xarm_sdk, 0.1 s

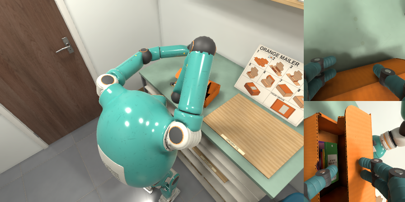R 421 4 171, 86 29 -43, 45 -1 89, 35, tips 0 -36 146, 12 15 146, -12 17 147. L 613 12 61, 16 -31 -94, -24 -93 27, 60, tips 0 39 145, 12 -37 147, -12 -38 146. Base. Camera -281 -439 979, 43 50 -75, 65 -75 -12
right.set_servo_cartesian([421.5, 3.6, 171.3, 115.5, -7.9, 104.6])
right.set_gripper_position(235)
right.move_thumb(0.0, -36.2, 145.7)
right.move_index(11.5, 14.9, 146.4)
right.move_middle(-11.5, 16.8, 146.6)
left.set_servo_cartesian([613.3, 12.1, 61.4, 163.8, -12.8, -10.7])
left.set_gripper_position(402)
left.move_thumb(0.0, 39.2, 145.5)
left.move_index(11.5, -37.4, 146.5)
left.move_middle(-11.5, -37.6, 146.5)
base.move(0.0, 0.0, 0.0)

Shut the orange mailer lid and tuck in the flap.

right.set_servo_cartesian([427.4, 3.1, 160.8, 119.9, -9.5, 103.9])
right.set_gripper_position(233)
right.move_thumb(0.0, -36.2, 145.8)
right.move_index(11.5, 15.2, 146.5)
right.move_middle(-11.5, 16.5, 146.0)
left.set_servo_cartesian([613.1, 12.0, 61.4, 163.9, -12.8, -10.8])
left.set_gripper_position(407)
left.move_thumb(0.0, 39.1, 145.5)
left.move_index(11.5, -37.7, 146.5)
left.move_middle(-11.5, -37.8, 146.4)
base.move(0.1, 0.0, 0.0)
